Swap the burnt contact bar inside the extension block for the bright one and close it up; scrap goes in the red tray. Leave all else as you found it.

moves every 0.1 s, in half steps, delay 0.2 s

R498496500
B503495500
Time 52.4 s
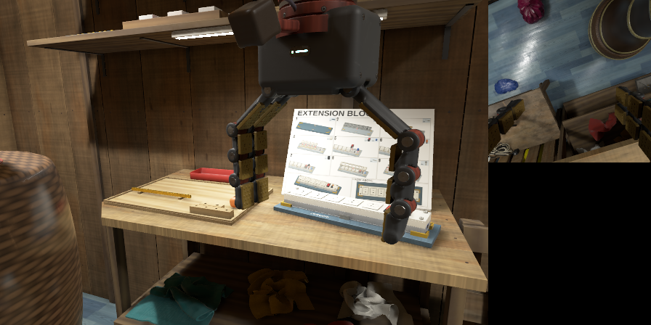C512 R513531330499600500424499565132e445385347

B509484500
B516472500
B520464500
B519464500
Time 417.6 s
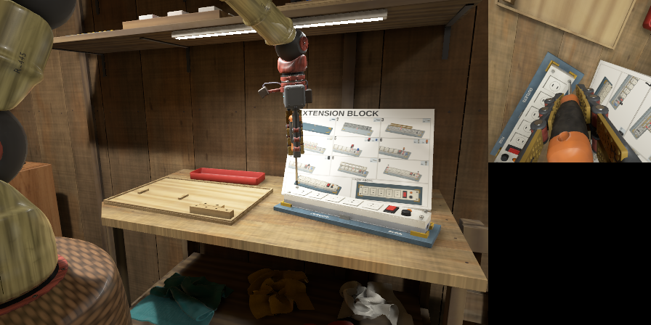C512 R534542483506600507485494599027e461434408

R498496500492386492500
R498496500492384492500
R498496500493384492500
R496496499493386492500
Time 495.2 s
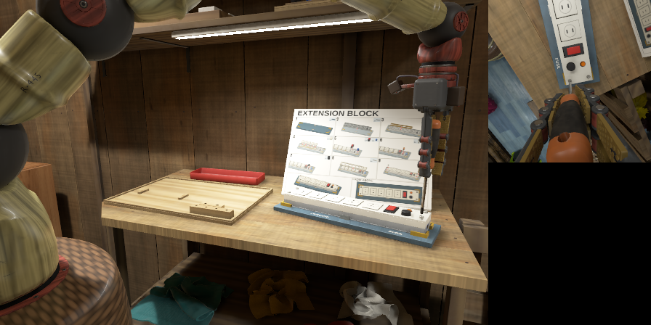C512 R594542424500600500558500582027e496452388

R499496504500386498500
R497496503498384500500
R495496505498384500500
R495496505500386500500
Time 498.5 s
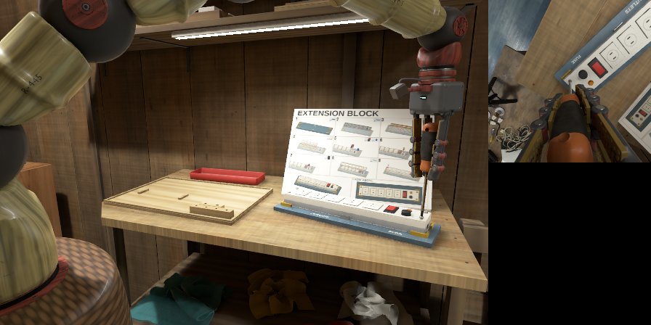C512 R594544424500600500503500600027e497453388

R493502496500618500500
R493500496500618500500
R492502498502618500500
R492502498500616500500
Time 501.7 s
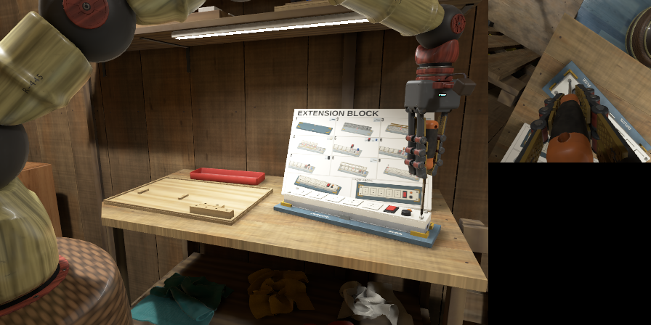C512 R593543426499600500408499461027e496452389

R494496499500434500500
R494496499500476498500
R496496499
R496494499500500500500
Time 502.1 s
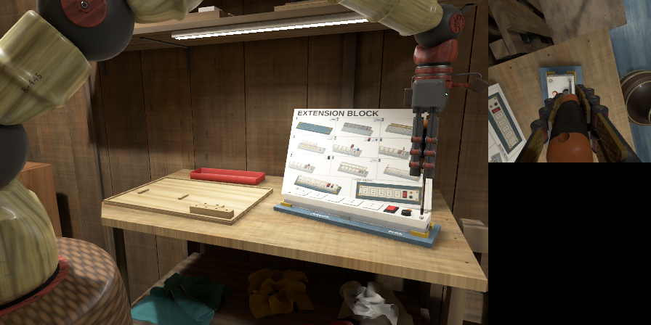C512 R592543426499600500440500420027e495452389

hold
hold
hold
hold
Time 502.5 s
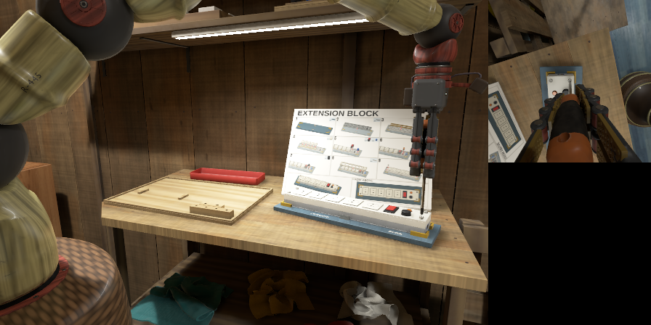C512 R592543426499600500440499420027e496452389

R496504499
R496512499500508500500
R498510502500548500500
R500502502500592500500
R502500500500612500500
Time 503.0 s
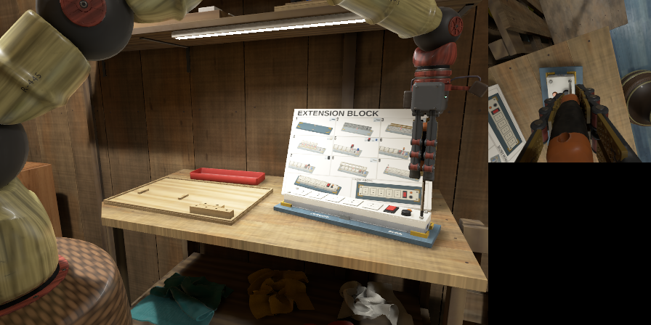C512 R592544426500600500428500430027e496452389

R502500498502616500500
R500500498502616500500
R500500498500616500500
R500500498500618500500
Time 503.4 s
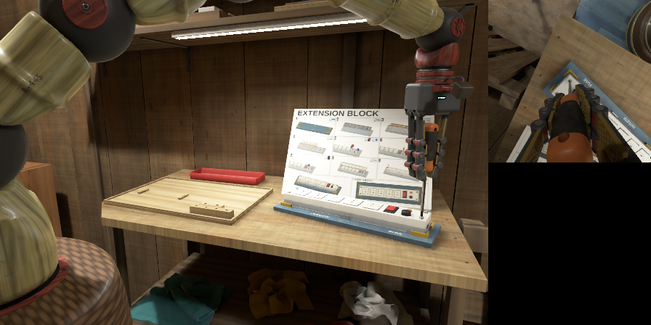C512 R593544426500600501400500507027e497453389

R501500496500618500500
R499500496500616500500
R499500494500616500500
R497500493500618498500
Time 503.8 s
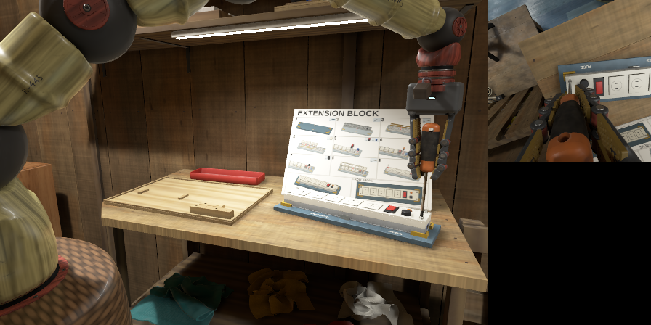C512 R594544425500600500441500581027e497454389

R495500493500618498500
R495500495500618498500
R495500495500616500500
R495500497500616500500
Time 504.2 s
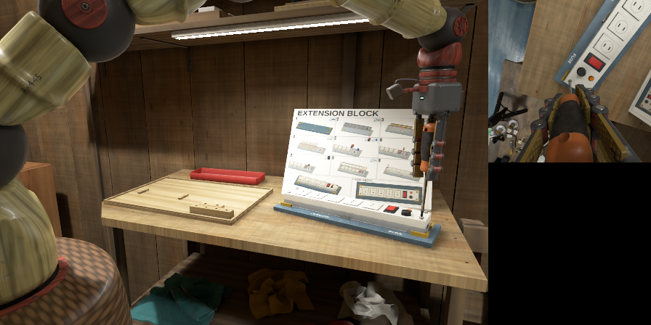C512 R594544424500600500525500597027e497453388

R493500496500618498500
R493500496500618498500
R492502498500616498500
R492500498500616500500
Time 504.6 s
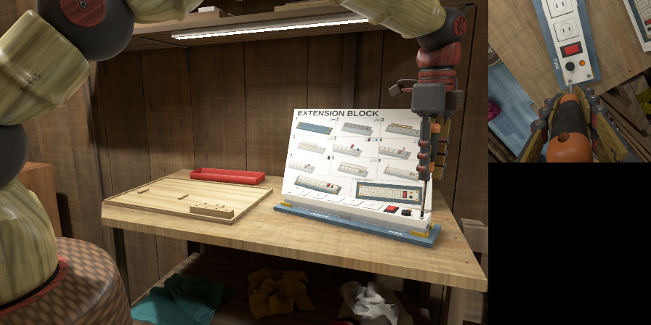C512 R593544423500600500590500544027e496452388

R492500500500618500500
R492500500500618500500
R494500501500608498500
R494492501500564498500
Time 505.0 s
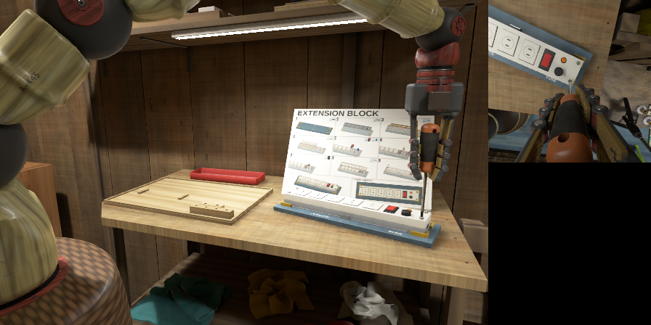C512 R592544424500600500591500459027e496452388

R496484499500510500500
R498484498500450500500
R501490496500406500500
R501494496498388500500
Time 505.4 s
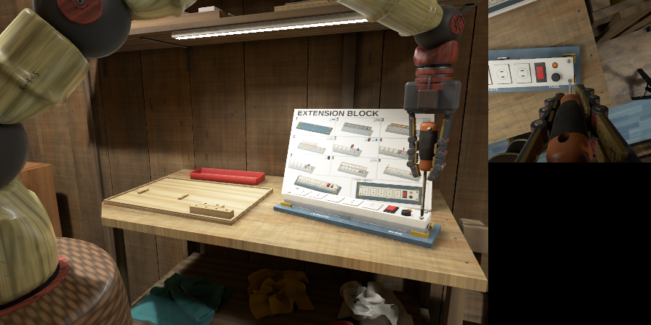C512 R592543424500600500586500449027e495451388

R500494498498386500500
R502494500500386500500
R502494500500386500500
R502496500500386500500
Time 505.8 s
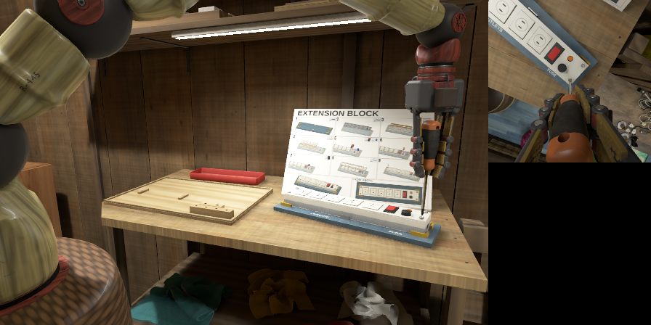C512 R593543423500600500595500531027e496451388

R500496502500386500500
R500496502500386500500
R499496504500386500500
R499496504500384500500
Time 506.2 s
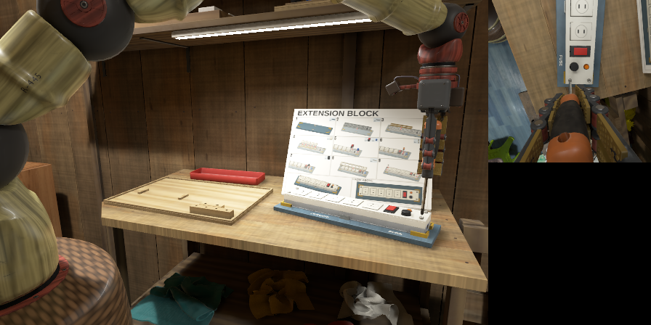C512 R594543424500600500539500592027e496452388

R497496505500384500500
R495496505500386500500
R495496503500386498500
R495494503500384498500
